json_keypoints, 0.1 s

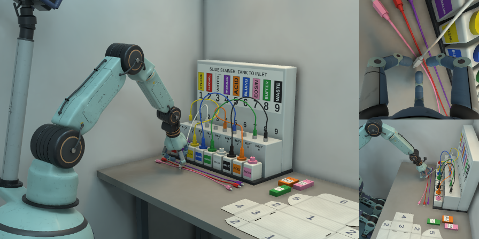R 593 185 38, 39 21 -90, 61 -79 9, 31, tips 0 -24 133, 21 12 132, -20 12 133. Base. Camera -595 -1218 610, 63 75 -21, 76 -65 0
{"arm": {"points": [545.7, 160.5, 145.2, 577.3, 205.6, 35.4, 608.6, 165.0, 39.8], "thumb": [0.0, -23.8, 132.8], "index": [20.6, 12.1, 132.4], "middle": [-20.3, 11.7, 133.1]}, "base": [0.0, 0.0, 0.000]}

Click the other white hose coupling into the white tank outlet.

{"arm": {"points": [548.0, 160.5, 144.6, 579.1, 206.1, 35.0, 610.8, 165.1, 39.2], "thumb": [0.0, -23.7, 132.8], "index": [21.3, 11.8, 133.2], "middle": [-20.4, 11.7, 133.1]}, "base": [0.0, -0.1, 0.000]}
